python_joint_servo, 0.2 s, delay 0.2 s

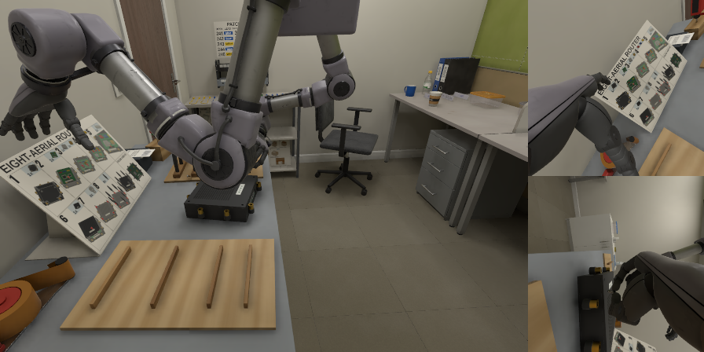R joints -27 16 107 85 -85 -151, 208 -130 942, 43 65 -63, -67 70 27, 0, tips 15 37 108, 22 54 109, 5 44 66, -12 41 60, -27 38 53. L joints 9 12 127 19 -98 -4, 470 279 1171, 0 0 -100, -96 26 0, 96, tips 15 37 107, 29 -132 104, 5 -133 105, -19 -133 101, -45 -125 82. Torso joints 678. Base. Camera -40 703 1366, 20 -86 -47, -98 -21 -3
right.servo_j([-0.475, 0.285, 1.865, 1.491, -1.488, -2.635])
right.gripper.move(0.000)
right.move_thumb(0.015, 0.037, 0.108)
right.move_index(0.022, 0.054, 0.109)
right.move_middle(0.005, 0.044, 0.066)
right.move_ring(-0.012, 0.041, 0.060)
right.move_little(-0.027, 0.038, 0.053)
left.servo_j([0.155, 0.201, 2.213, 0.338, -1.708, -0.071])
left.gripper.move(0.096)
left.move_thumb(0.015, 0.037, 0.107)
left.move_index(0.029, -0.132, 0.104)
left.move_middle(0.005, -0.133, 0.105)
left.move_ring(-0.019, -0.133, 0.101)
left.move_little(-0.045, -0.125, 0.082)
torso.move(0.678)
base.move(0.000, 0.000, 0.000)

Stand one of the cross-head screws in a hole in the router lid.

right.servo_j([-0.506, 0.210, 1.828, 1.530, -1.515, -2.778])
right.move_thumb(0.016, 0.040, 0.107)
right.move_index(0.022, 0.052, 0.108)
right.move_ring(-0.011, 0.041, 0.060)
right.move_little(-0.027, 0.039, 0.053)
left.servo_j([0.155, 0.201, 2.213, 0.338, -1.707, -0.071])
left.move_thumb(0.015, 0.038, 0.107)
left.move_index(0.030, -0.132, 0.104)
left.move_middle(0.005, -0.134, 0.105)
